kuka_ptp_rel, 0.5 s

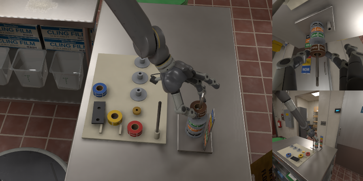R joints -3 58 -26 96 65 -7 -104, 718 -310 158, 42 -51 -75, 80 60 4, 48, tips 0 -37 176, 30 95 177, 0 35 178, -30 95 177. Torso joints 987. Base. Camera 233 -884 1137, 26 57 -78, 91 -41 1

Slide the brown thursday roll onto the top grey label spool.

PTP_REL {A1 -4.84, A2 4.08, A3 -9.14, A4 -2.96, A5 2.55, A6 12.25, A7 -2.98}
GRIP(33.4)
SET_torso({t1 0.9})
